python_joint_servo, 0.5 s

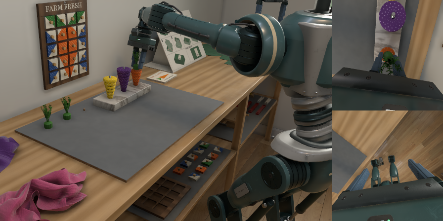R joints 129 35 -100 101 -56 97 -115, 395 -131 1143, 0 0 -100, 0 -100 0, 110. L joints 99 35 -111 54 -85 92 137, 574 376 929, -13 23 -96, 87 50 0, 27. Torso joints 363. Base. Camera -727 862 1366, 82 -40 -42, -41 -91 6
right.servo_j([2.255, 0.617, -1.737, 1.766, -0.982, 1.698, -2.001])
right.gripper.move(0.110)
left.servo_j([1.720, 0.619, -1.941, 0.947, -1.490, 1.612, 2.386])
left.gripper.move(0.027)
torso.move(0.363)
base.move(0.000, 0.000, 0.000)

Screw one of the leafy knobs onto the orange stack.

right.servo_j([2.252, 0.616, -1.739, 1.766, -0.984, 1.696, -2.001])
left.servo_j([1.783, 0.858, -1.944, 1.368, -1.662, 1.346, 1.433])
left.gripper.move(0.000)
